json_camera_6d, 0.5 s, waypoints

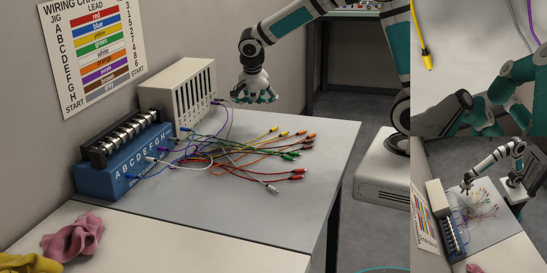R 167 -109 1528, 12 69 72, 10 -73 68, 35, tips 0 28 100, 26 -8 108, 14 20 146, -15 20 146, -26 -9 108. Camera 666, -8 -90 -43
{"arm": {"position": [0.167, -0.109, 1.528], "rotation": [-0.989, 0.011, 0.151, 0.096, -0.726, 0.681], "gripper": 0.035, "thumb": [0.000, 0.028, 0.100], "index": [0.026, -0.008, 0.108], "middle": [0.014, 0.020, 0.146], "ring": [-0.015, 0.020, 0.146], "little": [-0.026, -0.009, 0.108]}}

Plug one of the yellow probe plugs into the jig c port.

{"arm": {"position": [0.218, -0.058, 1.472], "rotation": [-0.733, -0.239, 0.637, 0.577, -0.715, 0.395], "gripper": 0.035, "thumb": [0.000, 0.028, 0.100], "index": [0.026, -0.008, 0.108], "middle": [0.014, 0.020, 0.147], "ring": [-0.014, 0.020, 0.147], "little": [-0.026, -0.009, 0.109]}}
